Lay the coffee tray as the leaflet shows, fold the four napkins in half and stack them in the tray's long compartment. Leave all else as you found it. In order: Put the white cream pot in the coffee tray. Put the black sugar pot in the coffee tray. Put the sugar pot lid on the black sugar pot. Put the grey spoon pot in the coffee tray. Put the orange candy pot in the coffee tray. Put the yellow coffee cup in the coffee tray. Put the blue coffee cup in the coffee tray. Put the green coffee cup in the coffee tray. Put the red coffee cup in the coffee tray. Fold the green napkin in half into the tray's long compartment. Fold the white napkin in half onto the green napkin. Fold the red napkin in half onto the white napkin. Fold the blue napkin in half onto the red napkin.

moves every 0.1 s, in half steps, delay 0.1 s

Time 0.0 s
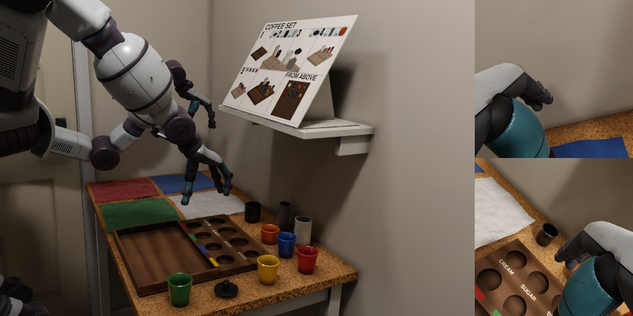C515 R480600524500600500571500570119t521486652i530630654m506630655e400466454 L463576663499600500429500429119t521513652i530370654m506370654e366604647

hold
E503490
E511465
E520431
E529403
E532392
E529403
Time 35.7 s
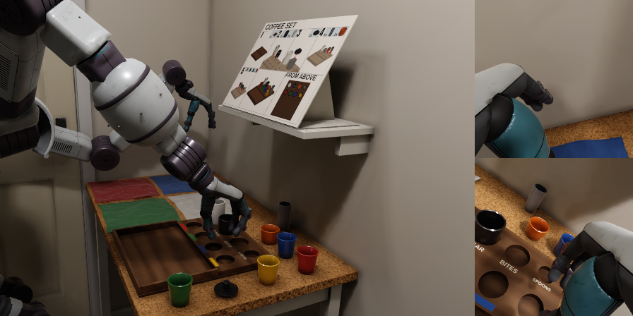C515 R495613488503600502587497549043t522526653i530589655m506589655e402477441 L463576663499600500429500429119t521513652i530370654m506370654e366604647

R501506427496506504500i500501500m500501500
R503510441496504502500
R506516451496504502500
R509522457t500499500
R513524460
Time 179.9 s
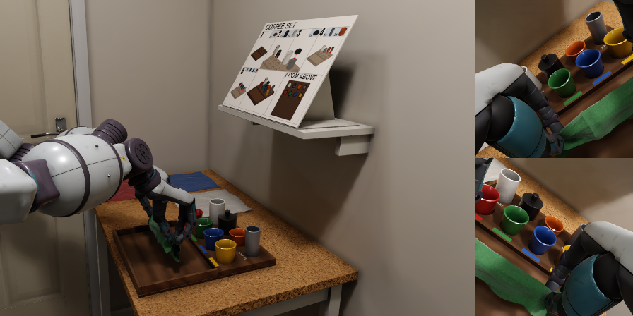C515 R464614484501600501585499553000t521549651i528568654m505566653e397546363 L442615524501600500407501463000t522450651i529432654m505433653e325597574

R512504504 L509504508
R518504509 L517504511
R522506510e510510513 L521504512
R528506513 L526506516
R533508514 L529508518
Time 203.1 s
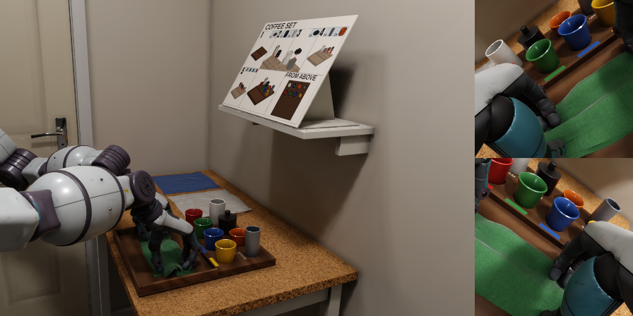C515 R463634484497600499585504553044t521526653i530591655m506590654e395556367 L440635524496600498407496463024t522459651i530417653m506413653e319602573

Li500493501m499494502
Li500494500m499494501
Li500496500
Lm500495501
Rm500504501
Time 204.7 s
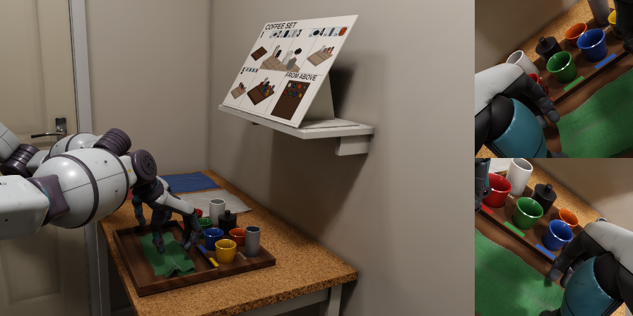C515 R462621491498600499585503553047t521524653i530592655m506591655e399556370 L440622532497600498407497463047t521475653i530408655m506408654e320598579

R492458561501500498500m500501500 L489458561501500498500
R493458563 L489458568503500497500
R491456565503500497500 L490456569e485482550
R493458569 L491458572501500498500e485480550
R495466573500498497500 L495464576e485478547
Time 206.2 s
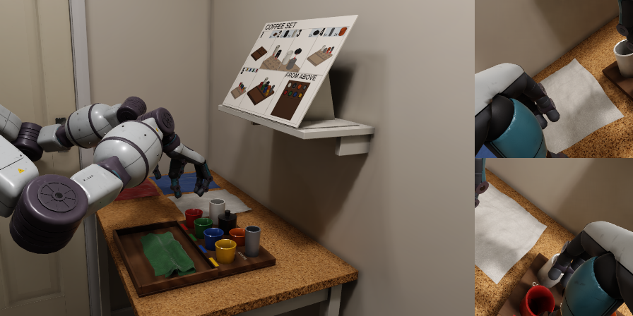C515 R466605552499600500584501555048t521524653i530592655m506592655e415576428 L442606593499600500408499461048t521476653i530408655m506408654e310584608

R515498589 L512498587
R519502582 L516500582
R523506573 L523506573
R529512562 L529512562
R533516552501498498500 L533514552
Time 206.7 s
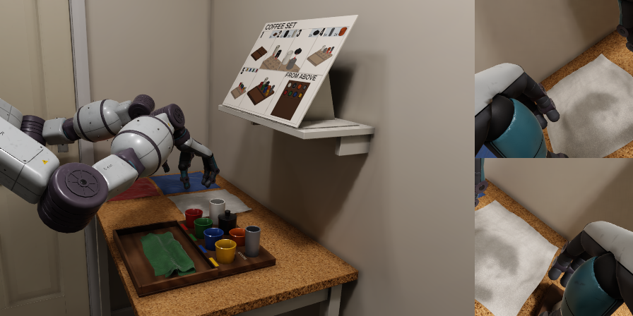C515 R471606572499600499584501555048t521524653i530592655m506592655e417576449 L447607613500600500408500460048t521476653i530408655m506408654e311579613

R532516544 L533514545
R527514537 L527512537
R523510532 L520510532
R518508525 L515506525
R512506517 L513506518
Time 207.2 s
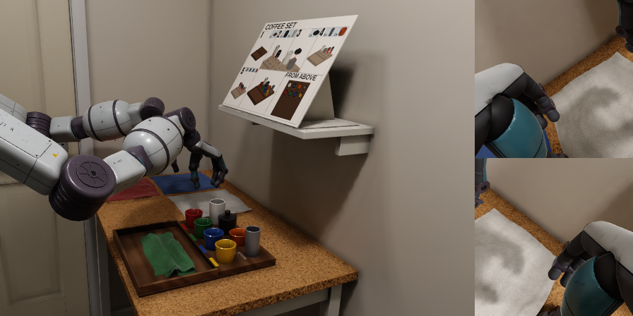C515 R478609581500600500583500556048t521524653i530592655m506592655e417574459 L454610622500600500408500460048t521476653i530408655m506408654e316576612

R507504511 L508506509
L505502504
hold
hold
hold
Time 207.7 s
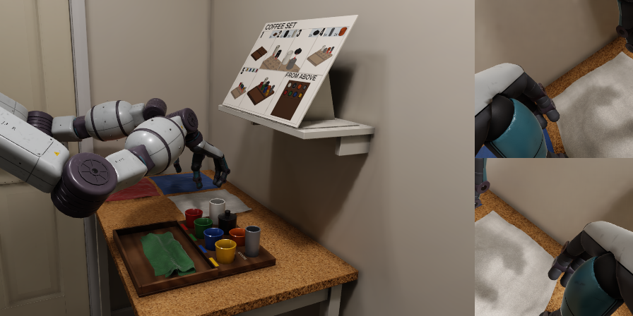C515 R479610582500600500583500555048t521524653i530592655m506592655e417574461 L455611623501600500408500460048t521476653i530408655m506408654e317576612

R504506501 L503504503
R507510503e503496503 L507510503
R512516504500502500500e502496504 L513518506
R515520504 L516522505
R518526507 L521524509
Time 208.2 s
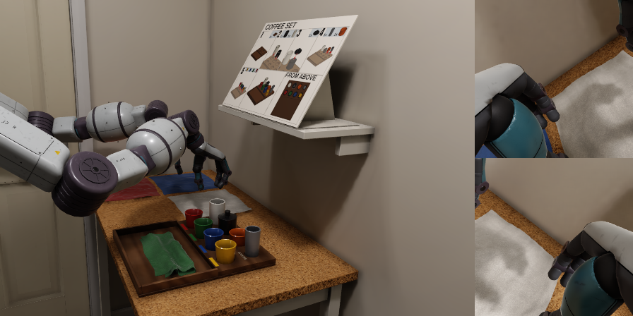C515 R481612583500600500584500555048t521524653i530592655m506592655e417573462 L457614624500600500408500460048t521476653i530408655m506408654e319576611

R521530509501502498500 L522530510500502500500
R522534510 L527534511
R524536512501502498500 L530538511501502498500
R522536510 L527536511501502498500
R519532508501502498500 L521536509
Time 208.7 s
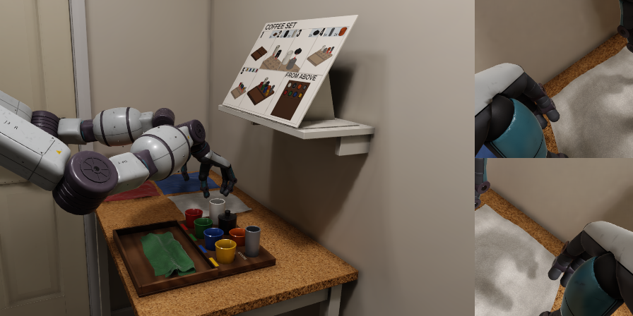C515 R487620586501600500584499554048t521524653i530592655m506592655e416574466 L463622627500600500408500462048t521476653i530408655m506408654e325574607

R513532503 L515532507
R507532503 L507532503
R505532504 L504530501
R503532503 L503532503
R504530501 L503532503
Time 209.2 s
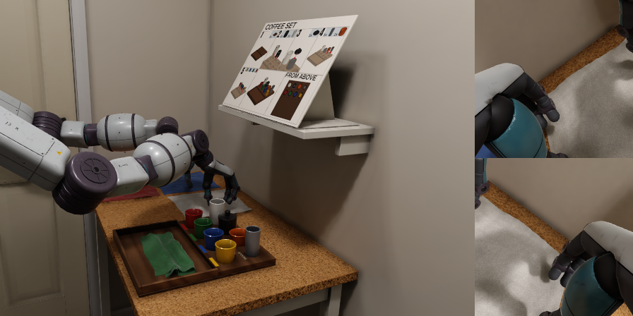C515 R489628587501600501585499553048t521524653i530592655m506592655e414576469 L466630628501600500407501462048t521476653i530408655m506408654e327575604

R504528501 L503530503
R503522503 L503524500
R500518500 L502518501e502498501
R500514500 L500514500
R500512500 L500512503
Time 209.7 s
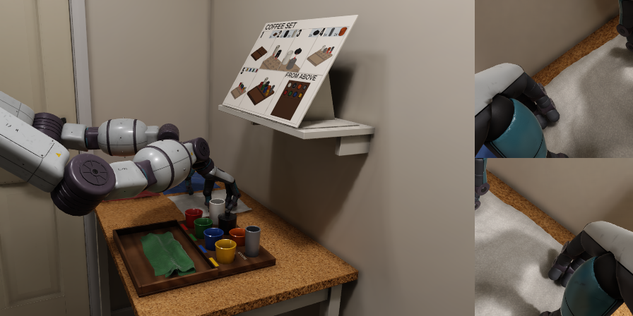C515 R489634587501600501585499553048t521524653i530592655m506592655e413577470 L466635629501600500407501462048t521476653i530408655m506408654e328575604

R500512500 L500512500
R500512500 L500512500
R500512500 L501510498
R499510502 L500512500
R500512500 Lt501500500
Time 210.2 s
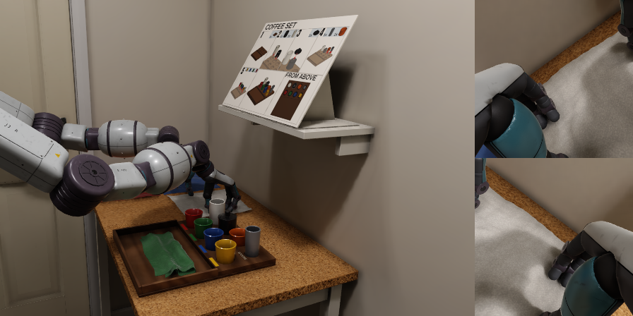C515 R490636587501600501585498553048t521524653i530592655m506592655e412577470 L466637629501600500407501462048t520476653i530408655m506408654e328575603

Rt501500500 L500512500
hold
hold
Rt501503501i500497500m500496500 Lt501498501i500504500m500503501
Rt501504501i500495500m500495500 Lt501496501i500505500m500504501
Rm500495500 Li500505500m500505500
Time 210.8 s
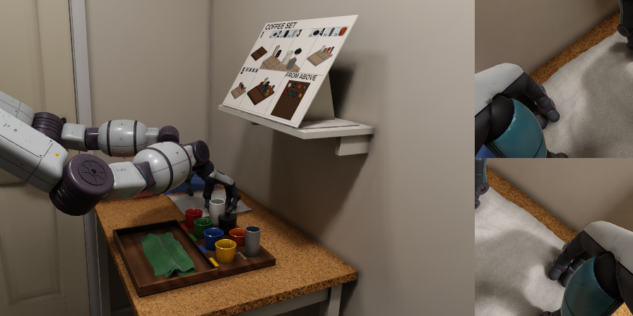C515 R489636587501600501585499553044t520525653i530589655m506590655e412577471 L466637628500600500407500462045t520475653i530411655m505408655e329575603

Rt501505500i500495500m500495500 Lt501495500i500505500m500506500
Rt501506500m500496500 Lt501498500i500501500m500501500
Rt501507499i500497500m500498500 Lt502487498i500507499m500503499
Rt502519496i500490498m500495498 Lt503476494i500514496m501507497
Rt503529493i500484496m500492497 Lt504471492i500516495m501509497
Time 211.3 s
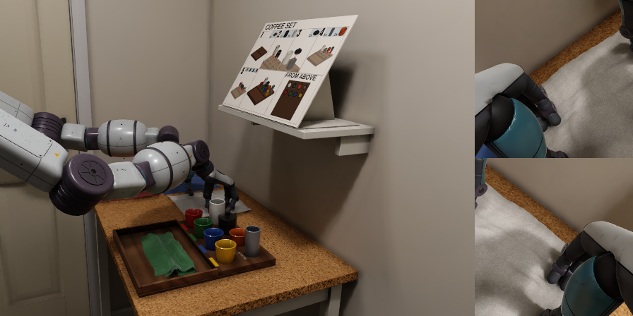C515 R489636587500600500585500553035t520528653i530582654m506584654e412577471 L466637628500600500407500462030t520468653i530420653m506415654e329575603

Rt503524494i500488497m500493498 L505512504501500498500t503478494i500510497
Rt502512497i500496499 Lt501495499i500502500m500503500
Rt500498501i500502501m500499501 Lt498520506i500486504m499495503
Rt499492503i500505502m500502502 Li500486504m499492504
Rt499492503i500506502 Lt498517504i500484504m499491504
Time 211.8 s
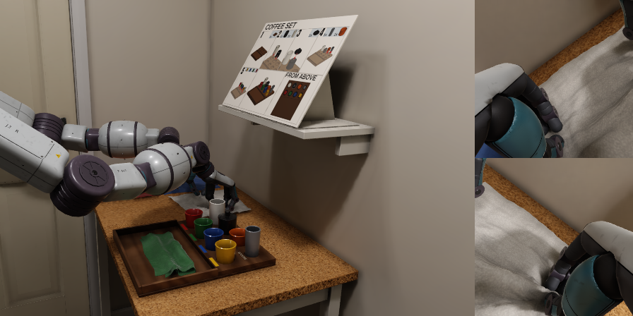C515 R489636587501600501585498553007t523546650i530572652m506577652e412578471 L467637628501600500407501462019t522459651i530420653m506418653e329576603

Rt499493503i500504502 Lt499513503m499493503
Rt499494502m500501501 Lt499512502
R502504501m500500501 L502504501t499511502m500495502
Rm500499501 Lt499511501
Rt499496501 Lt499510501i500501500
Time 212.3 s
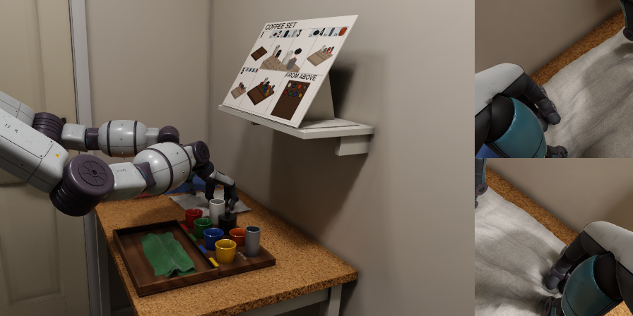C515 R490636587501600501585498553012t522543651i530575654m506578654e412578471 L467637629501600500407501462035t521469653i530413655m505415655e329575603

Li500503500
Lt500503501m500497501
Lm500496500
R500510500 L500510500t500501500
R500512500t499498502i500500501m500499501 L502512501t500496499i500504499m500504499
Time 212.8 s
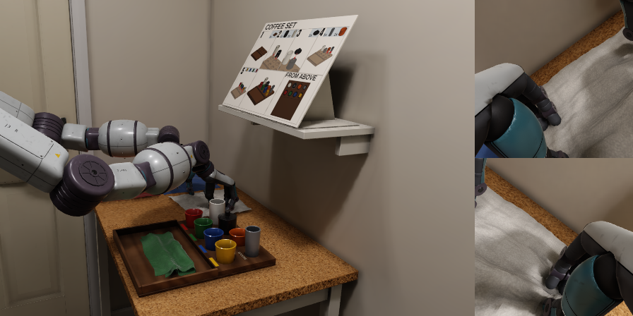C515 R490636587502600501585498553014t522542652i530575654m506577654e412578471 L467637629501600500407501462040t521474654i530415655m506412655e329575603

R502512501t499500502i500498501m500496501 L503512503t501492499i500507499m500506499
R506512502499500502500t499501501i500497500 L505512504m500506499
R507514503t500503501i500495500m500494500 L509510505i500504500m500506499
R510516503t500505500i500495500m500494499 L511510506i500504500m500505500
R513516503i500496500m500494499 L512510507t500492499m500505500
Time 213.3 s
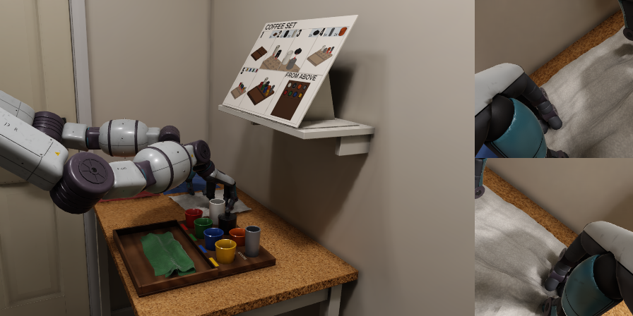C515 R490636588501600501585499553010t521541654i530571655m506572655e412577472 L467637629500600500407500462032t521473654i530422654m506419654e330575602

R513516503i500495500m500494500 L512510507t501491499i500504500m500504500
R515516504t500505499i500495500m500495500 L512510507i500504500m500505500
R515516504i500495500m500495500 L512510507t501491499i500504500m500505500
R516516503i500494500m500495500 L511510509t500491499i500504500m500505500
R513516503t501515496i500495498m500498499 L511510509i500504500m500505500
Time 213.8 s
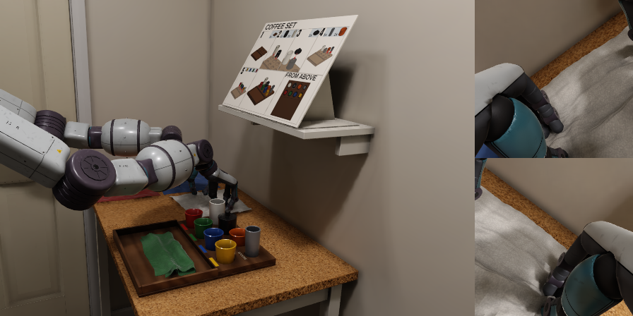C515 R492635589500600500585500553004t521538655i530564655m506563655e413575475 L469637630500600500407500462021t521470654i530429654m506428654e333573601

R513516503t502527492i499489495m500495497 L511510506t500491499i500504500m500505500
R513516503t503536487i499484492m501493495 L511510506t500491499i500505500m500505500
Rt504534487m501493496 Lt501491499i500505500m500505500
Lt501490499i500505500m500505500
Li500505499m500505500
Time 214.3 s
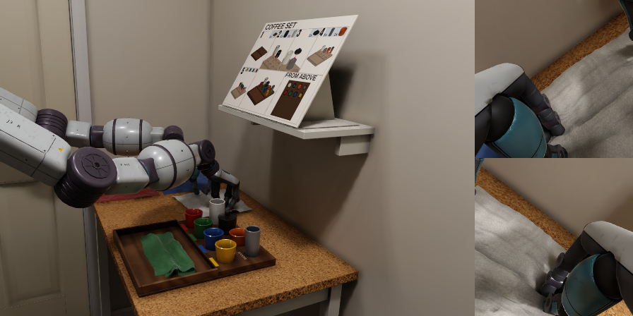C515 R494636589500600500585500553000t522545654i532561654m507560653e413575476 L470637630500600500407500462011t521466654i530435655m506434655e334572601

Lt500490499m500504500
Lt500490499
Lt500490499i500501500
L505512504t500490499
Lt501487497i500504499m501503499
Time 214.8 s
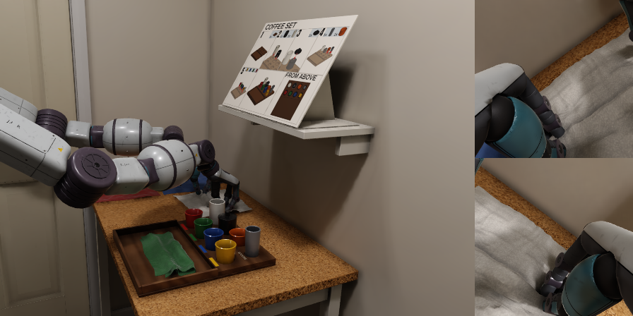C515 R494636589501600501585499553000t522545654i532561654m507560653e413575476 L470637630500600500407500462001t521460654i530439654m506439655e334572601

Lt502476492i499512495m501507496
R504514501 L505510504t504467487i499518492m501510495
R503512500
R503510500 L505504504
R503508500 L502502504
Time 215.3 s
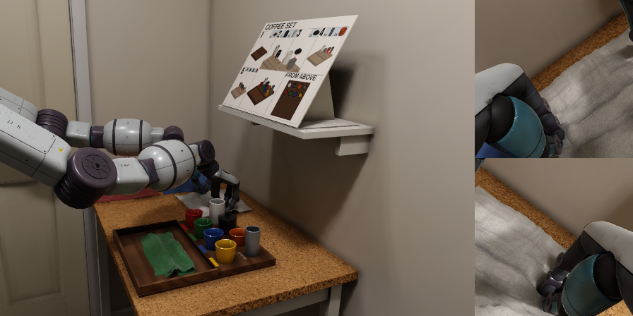C515 R494636589501600501585499553000t522546654i532561654m507560653e413575476 L471637630500600500407500462000t520452652i528441654m506445652e334572601

R501506498 Lt505473489i500518492
L500500503
R498504499 L502498501
R498502499 L500496500
R498500499 L500496500
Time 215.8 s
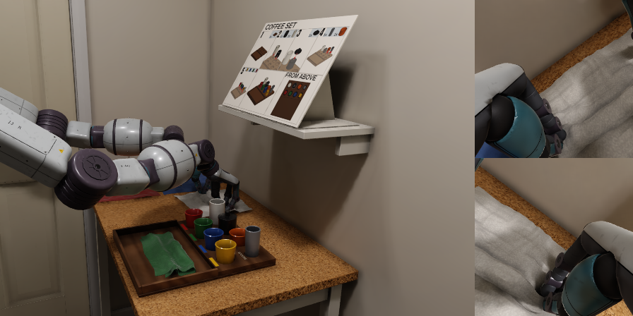C515 R493635589501600501585499553000t522548653i532561654m507561653e413575475 L471636631501600500407501462000t520452653i530442654m506445652e334572601

R498496499 L498494499
R497490497i496484492 L498490499m501504497
R497484497 L497484497
R497476497i497483492 L497476497m500504497
R497472497 L495470496
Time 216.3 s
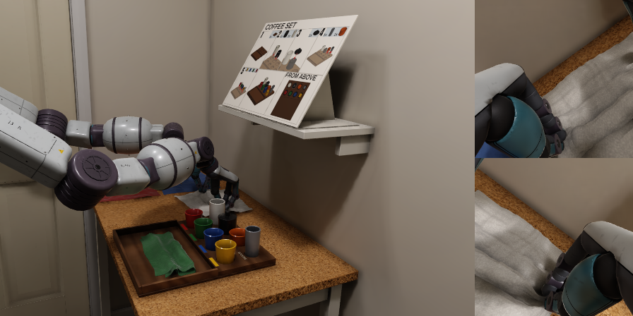C515 R493632589501600501585499553000t520549653i529562654m507560653e414575473 L470632630501600500407501462000t521452653i530442654m507444652e333572602

R495466496t505528488 L494466498t503480493i499508495m499498499
R495466496t506529488 L493466499t503483494i499506496m500497500
R491464495 L491466495t502489496i500503497m500496501
R487464494 L488464493t501492497i500505498m500498501
R479464491m500493496e509496479 L480466489t500500499i501501500m500496502
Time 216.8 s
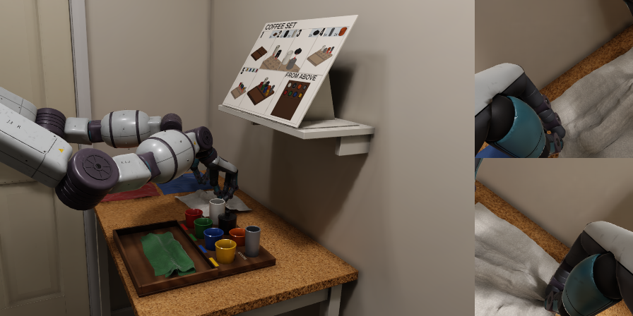C515 R491622588501600501585499553000t520549653i526563654m507560653e415574470 L469623630501600500407501462000t521449652i530437654m506440652e330572605

R474464487 L474464487t500503500i500499500m500496502
R473464483499500502500 L469464485i500499500
R469462485 L470462483e471502523
R471462485 L470462486t501491497i500505498m500502499
R473464486 L473460486t503481493i499513495m500506497
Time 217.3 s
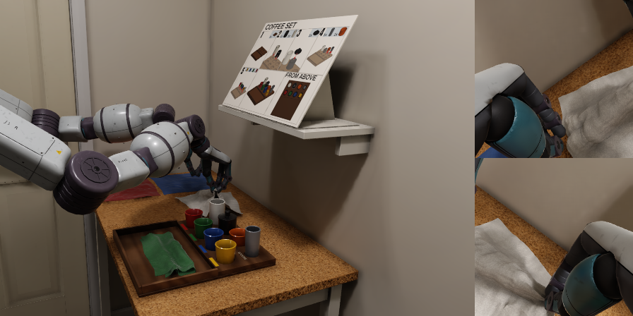C515 R484613584501600501585499553000t520549653i526563654m506560653e417574464 L462613626501600501407501462000t520451651i531437654m506437654e323573611

R474468487 L473466486t504475489i499517492m501508495
R476472488 L477470487t503483493i499512495m501505497
R480476489499500502500 L480476489t502492497i497505497m501502499
R485480490 L482480493t500501500i495498500m500500501
R489486494 L487486494t500507502i498496501m499498501
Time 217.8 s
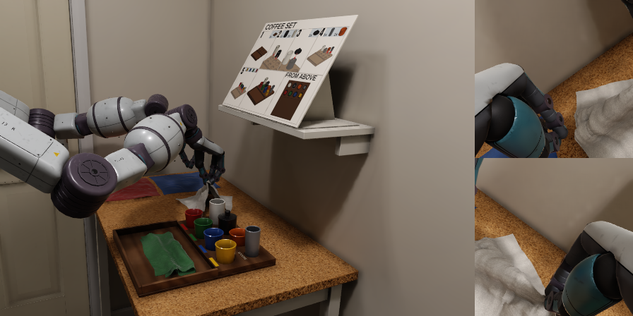C515 R479606581501600500585499553000t520549653i526563654m506560653e417574460 L456606623501600500407501462000t519446650i532438653m506438654e318574613

R493488497 L493490497499502502500
R494494498 L497494497t501506501i500498501
L498498499
Lt501492498i499506498m501503499
Lt503481494i499513495m501506497
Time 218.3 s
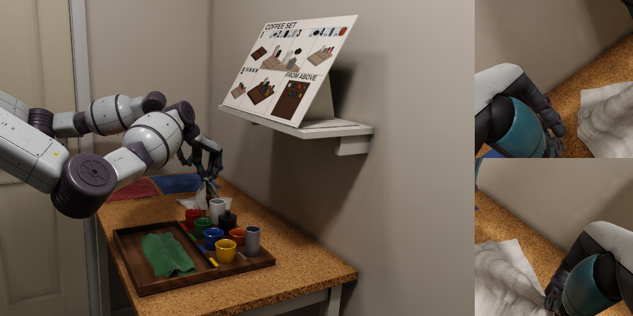C515 R477604580500600500585500553000t520549653i526563654m506560653e417574460 L455604622500600500407500463000t520452651i531436654m505437654e317573614

Lt500508502i500497501m500498501
Lt500507502m500497501
Lt500504502
Lt500500501i499499500
R502504501 L502502501t501502500i499493500m500493500
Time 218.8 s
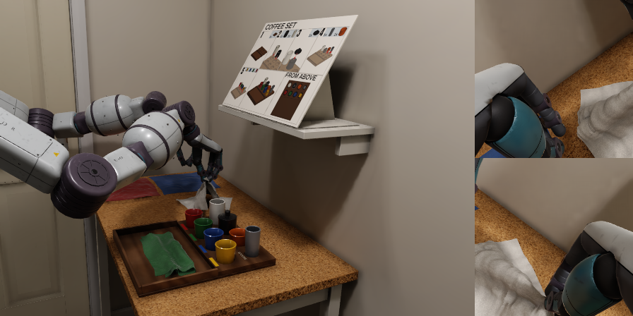C515 R477604580500600500585500553000t520549653i526563654m506560653e417574460 L455604623500600500407500463000t520454653i531434655m506435654e318573614

R506508502 L504504501t501502500m500493500
R510514500 L507508501m500494500
R516518500 L510510500t500504500i500495500m500494500
R517522501 L512512502t500504501
R519524502 L513512500t500506501i500495500m500493500
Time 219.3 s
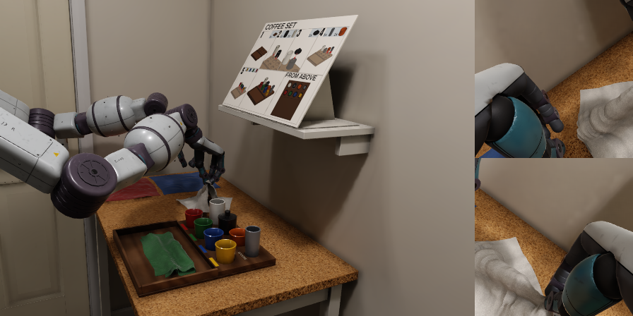C515 R480607581500600500585500553000t520549653i526563654m506560653e417574460 L457606623500600500407500463013t521459653i530425655m506426654e319573613

R520526501 L514514501t501502500i500498500m500497500
R520528501e502498501 L514512501t501504500i500495500m500495500
R522528502 L513512503t500502500i500498500m500498500
R522526502 L514512501t500505500i500495500m500495500
R522526502 L514514501t500503500i499498500m500498500
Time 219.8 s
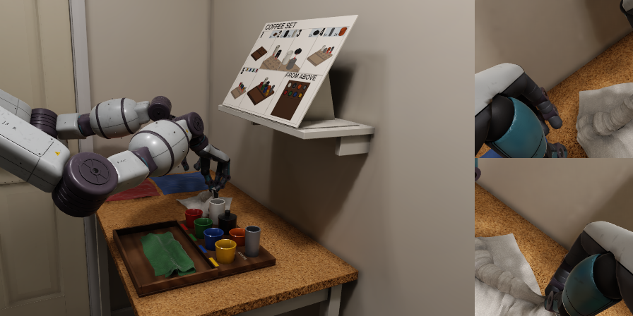C515 R485614581500600500585500553000t520549653i526563654m506560653e417574462 L460609623500600500407500463024t521464653i530420655m506420654e322573611

R523526500 L514514501t500505500i499495500m500495500
R523528500501500498500 L514514501t500502500i500498500m500498500
R520528501 L514512501t500505500i500495500m500495500
R519528502 L514512501t500503500i500498500m500498500
R519526502 L513514500t500506500i500495500m500495500
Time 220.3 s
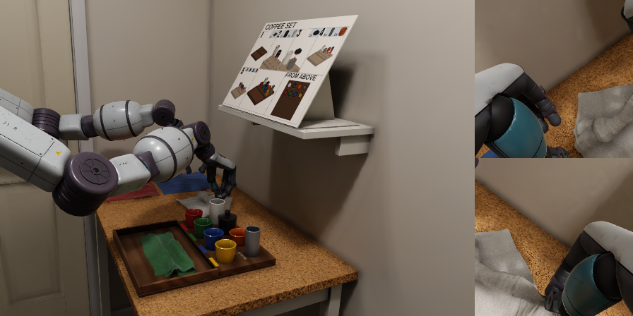C515 R491621581500600500585500553000t520549653i526563654m506560653e416574464 L464612624500600500407500463035t521470653i530414655m506414654e325572609

R519524502 L513514500t500502500i500498500m500498500
R517522501 L512512502t500505500i500495500m500496500
R516518500 L510508503t500507500i500493500m500494500
R513514500 L507506501t500510500i500490500m500491500
R507510501 L504504501i500493500
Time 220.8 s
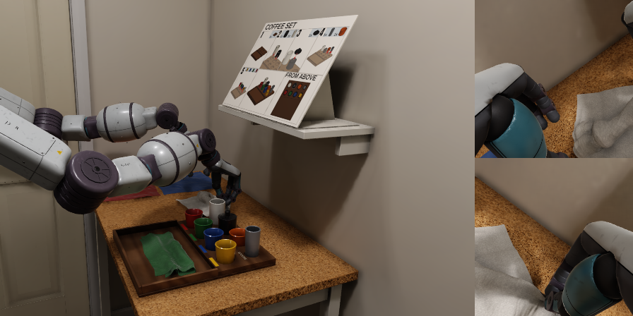C515 R495626582500600500585500553000t520549653i526563654m506560653e416574467 L466615624500600500407500463052t521478653i530406655m506406654e328572607

Lm500496500
L500500500
R500500500
hold
L501502498
L505504494500502500500
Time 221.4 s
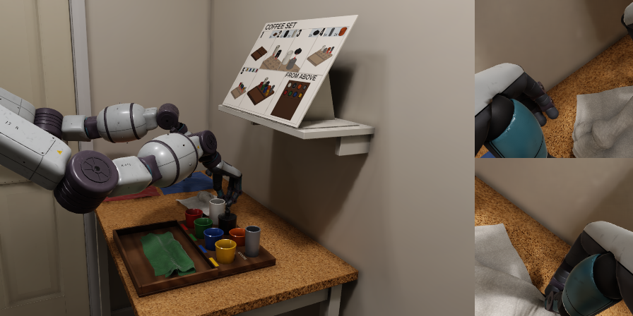C515 R495626582501600500585499553000t520549653i526563654m506560653e416574467 L467615624500600500407500463060t521482653i530402655m506402654e328572607

L507508488500506500500
L512512482500510500500
L514516476500512500500
L516516474500512500500
L516516474500514500500
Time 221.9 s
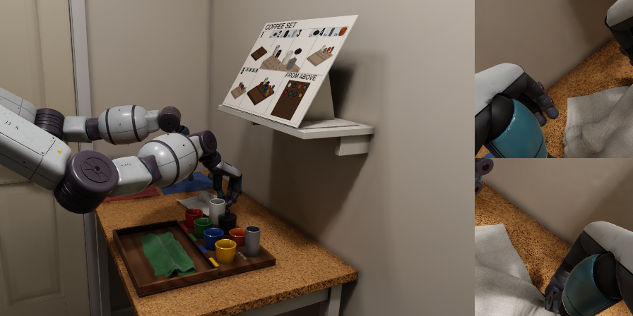C515 R495626582501600500585499553000t520549653i526563654m506560653e416574467 L469618619500600500405500470060t521482653i530402655m506402654e330572605

L517516475500514500500
L517516475500514500500
L516516474500512500500
L514518476500512500500
L511524480500510500500
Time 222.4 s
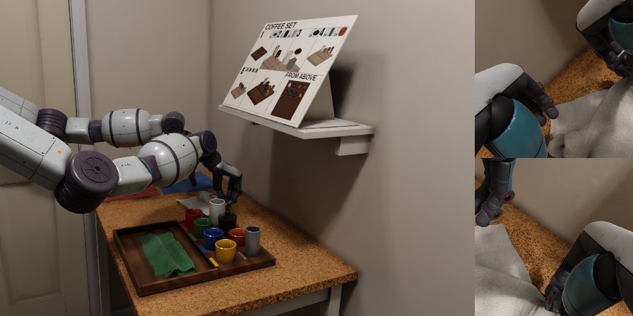C515 R495626582501600500585499553000t520549653i526563654m506560653e416574467 L473622613500600500402500481060t521482653i530402655m506402654e334572602

L509528489
L504534495
L500534500
L499536502
L499532502e500502497
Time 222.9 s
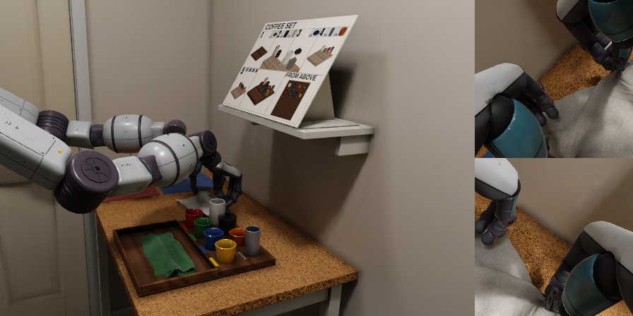C515 R495626582501600500585499553000t520549653i526563654m506560653e416574467 L474630611500600500401500484060t521482653i530402655m506402654e335573599

L501528498
L500520500
L500514497
hold
hold
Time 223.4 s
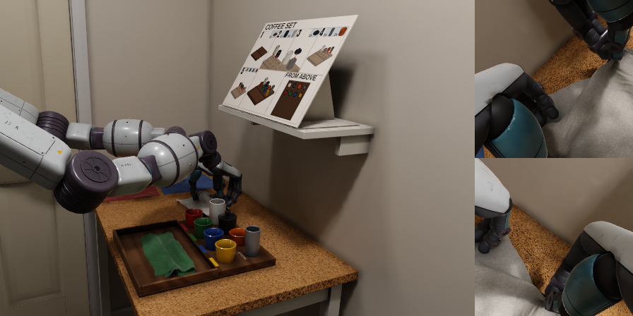C515 R495626582501600500585499553000t520549653i526563654m506560653e416574467 L474635611500600500401500484060t521482653i530402655m506402654e335573598

hold
hold
L500502500t500495500i500504500m500503500
Lt500494500i500505500m500505500
L500504500t500494500i500505500
L500504500t500496500i500505500m500505500
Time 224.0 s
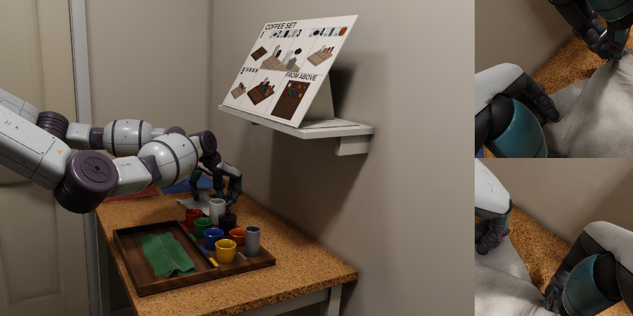C515 R495626582501600500585499553000t520549653i526563654m506560653e416574467 L474635611500600500401500484050t521477653i530407655m506406654e335573598

Lt500497500i500505500m500505500
Lt500497500i500505500m500505500
Lt500497500i500505500m500505500
Lt500496500i500505500m500505500
Lt500496500i500505500m500505500
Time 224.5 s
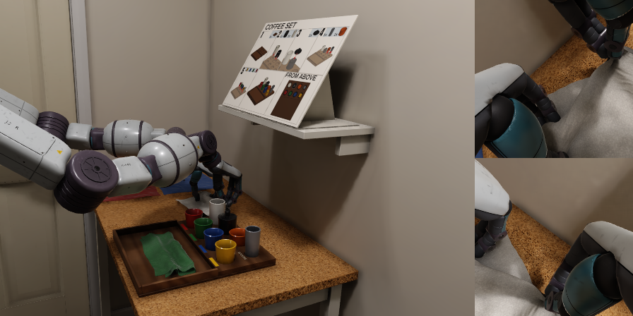C515 R495626582501600500585499553000t520549653i526563654m506560653e416574467 L474635611500600500401500484038t521472653i530414655m506414654e335574598

Lt500496500i500506500m500505500
Lt500496500i500506500m500505500
Lt500496500i500506500m500505500
Lt500496500i500506500m500505500
Lt500496500i500506500m500505500
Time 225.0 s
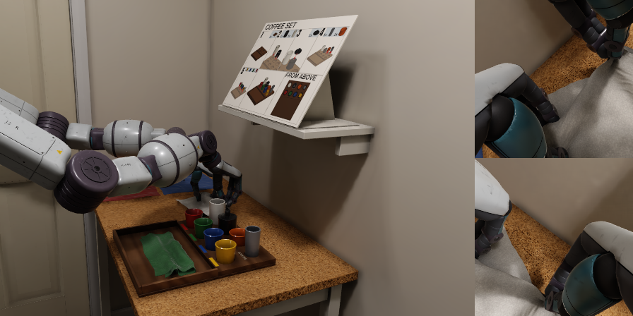C515 R495626582501600500585499553000t520549653i526563654m506560653e416574467 L474636611500600500401500484025t521467653i530422655m506421654e335574598

Lt500496500i500506500m500505500
Lt500495500i500506500m500505500
Lt500495500i500506500m500505500
Lt500495500i500506500m500505500
Lt500495500i500507500m500505500
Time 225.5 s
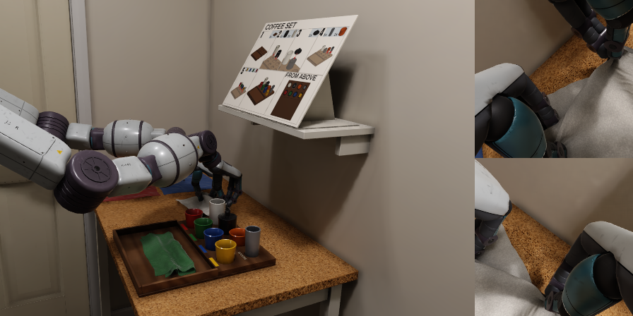C515 R495626582501600500585499553000t520549653i526563654m506560653e416574467 L474636611500600500401500484009t522460653i530432655m506429655e335574598

Lt500495500i500507499m500505500
Lt500495500m500505500
Lt500494500i500504499m500506500
Lt500498500m500506500
Lt501491497i500505498m500503498
